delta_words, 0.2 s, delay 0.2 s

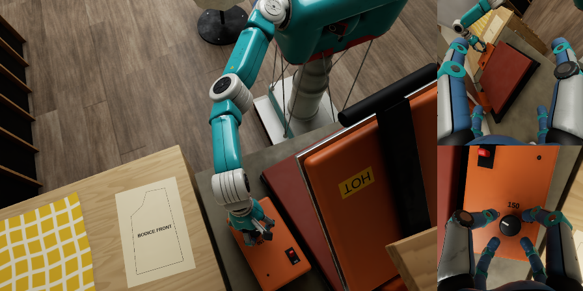R 4 840 112, 21 93 -29, -97 24 7, 48, tips 0 -31 123, 30 0 122, 0 30 122, -30 0 122. L 523 591 507, -82 52 -23, -20 12 97, 126, tips 0 73 123, 73 0 123, 0 -73 123, -73 0 123. Camera 1838, -10 92 39, 99 11 0

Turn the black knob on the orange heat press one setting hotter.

R right 1 down 12 near 3 tipaway 1 close 25t500514500i487500500m500487500r513500500 L right 0
